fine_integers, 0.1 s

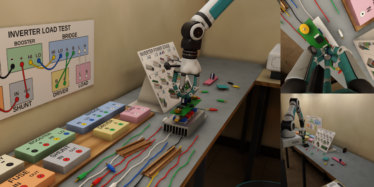R 429 470 136, 2 4 -100, 0 -100 -4, 18, tips 0 -16 146, 16 -5 146, 10 15 146, -10 15 146, -16 -5 146. Base. Camera 37 1657 523, 43 -85 -30, -89 -46 5
42920,47025,13625,-31040,-18,-283,1791,0,-1563,14563,1575,-491,14561,979,1462,14598,-1000,1454,14634,-1592,-491,14552,0,0,0

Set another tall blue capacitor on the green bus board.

42854,46990,12750,-31058,-27,-265,305,0,658,13102,-1580,782,11904,-982,-1441,11934,1078,-1546,11863,1479,783,12081,-7,18,0
